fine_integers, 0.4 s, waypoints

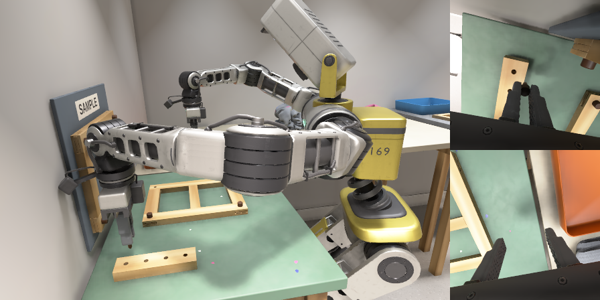R 484 -114 132, 0 0 -100, 35 -94 0, 60. L 476 378 73, 0 0 -100, 36 -93 0, 13. Base. Camera 166 802 408, 21 -92 -32, -98 -21 -5
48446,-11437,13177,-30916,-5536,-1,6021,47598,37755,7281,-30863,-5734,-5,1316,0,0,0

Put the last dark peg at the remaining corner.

48447,-11473,13145,-30922,-5536,1,6021,48686,21434,7306,-30866,-5735,-10,0,-10,-4,-1
